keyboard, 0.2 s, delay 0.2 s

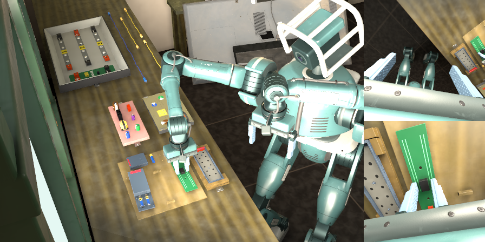R -77 1217 1174, 0 100 0, -93 0 -36, 27. L 200 940 982, 0 100 0, -82 0 57, 110. Base. Camera 1241, -4 64 76, 100 6 0

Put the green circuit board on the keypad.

R> x16
